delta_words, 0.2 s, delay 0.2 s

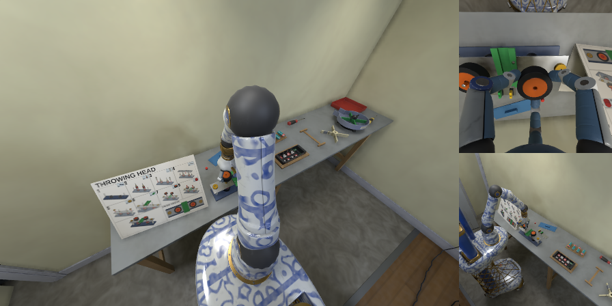R -18 658 444, -8 100 -2, -100 -8 3, 52, tips 0 -35 146, 28 16 145, -30 17 146. Base. Camera 802, 0 74 67, 100 0 0

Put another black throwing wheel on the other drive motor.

R down 10 close 15t500511497i487492495m515491495 B500500500
